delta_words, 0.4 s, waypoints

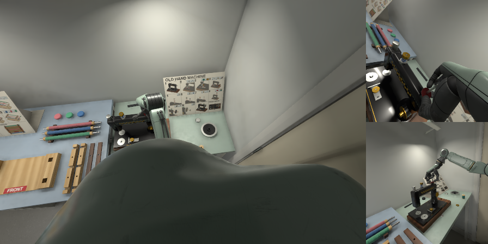R -213 729 442, -3 100 -2, -57 0 82, 14, tips 22 33 129, 23 77 131, 8 54 76, -13 52 67. Base. Camera 981, 0 89 47, 100 0 0

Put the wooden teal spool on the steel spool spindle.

R right 6 up 50 tipaway 1 open 8t500495500i499506500m500499510r500497511 B500500500
